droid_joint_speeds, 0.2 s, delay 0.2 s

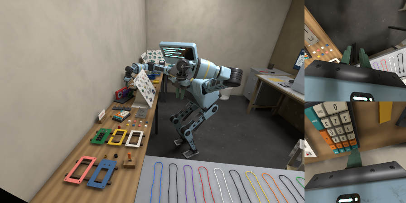R joints 136 61 -97 83 -98 83 -125, 620 -471 50, 21 -15 -97, 53 85 -1, 0. L joints 19 121 41 104 125 -101 53, 434 383 251, -1 0 -100, -34 94 0, 26. Torso joints 239. Base. Camera 912 1080 645, -33 -82 -46, -93 38 -1

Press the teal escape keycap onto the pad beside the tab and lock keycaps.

[0.00, 0.01, 0.00, 0.02, 0.00, 0.00, 0.01, 1.00, 0.00, -0.01, 0.00, 0.00, 0.00, 0.00, 0.00, 0.77, 0.000, 0.000, 0.000, 0.00]
